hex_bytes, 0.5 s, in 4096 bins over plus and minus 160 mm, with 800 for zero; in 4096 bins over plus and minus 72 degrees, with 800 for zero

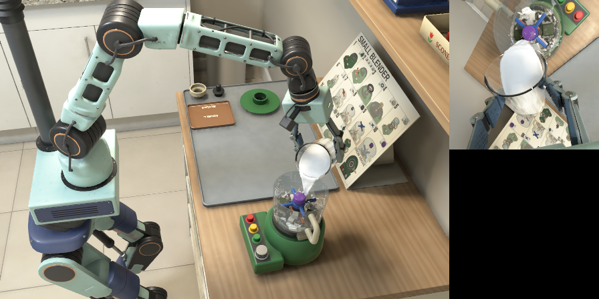R 235 829 841, 32 95 -4, -88 31 37, 79. Base. Camera 1080, 0 70 72, 100 0 0

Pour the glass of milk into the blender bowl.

8327F47BD84669C86C7EB800800800
